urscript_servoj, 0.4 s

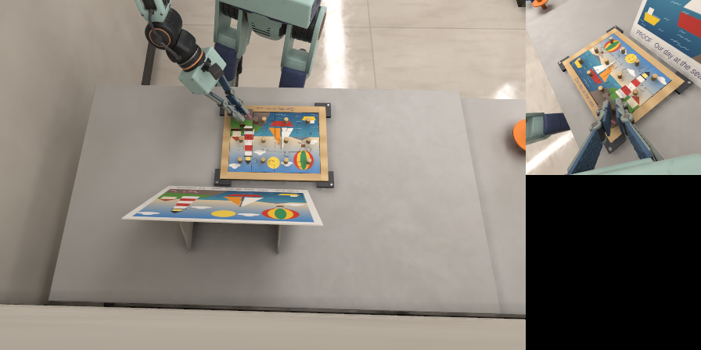R joints 35 40 21 136 -127 -26 -157, 349 74 55, 3 57 -82, 100 -5 1, 10. Torso joints 389. Base. Camera 775 331 895, -32 -15 -94, -39 92 -1
servoj([0.6161, 0.6955, 0.3691, 2.3681, -2.2091, -0.4451, -2.7465])
rq_move(236)
set_torso([0.389])
set_base([0.000, 0.000, 0.0000])

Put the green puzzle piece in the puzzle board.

servoj([0.6182, 0.7043, 0.3711, 2.3664, -2.2055, -0.4375, -2.7522])
rq_move(255)
